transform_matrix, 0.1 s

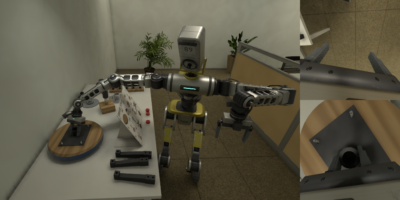R 364 -719 80, 41 -4 -91, -9 -100 0, 41. L 416 206 303, 0 0 -100, 0 100 0, 110. Base. Camera 1064 -33 839, -84 -20 -51, -23 97 1
right matrix: 0.909 -0.091 0.407 0.364 -0.083 -0.996 -0.039 -0.719 0.409 0.002 -0.912 0.080; gripper: 0.041
left matrix: -1.000 0.000 -0.003 0.416 0.000 1.000 0.002 0.206 0.003 0.002 -1.000 0.303; gripper: 0.110
base: 0.000 0.000 0.000

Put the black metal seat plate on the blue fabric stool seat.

right matrix: 0.917 -0.091 0.388 0.328 -0.084 -0.996 -0.035 -0.711 0.389 0.000 -0.921 0.084; gripper: 0.000
left matrix: -1.000 0.000 0.000 0.414 0.000 1.000 0.000 0.208 0.000 0.000 -1.000 0.303
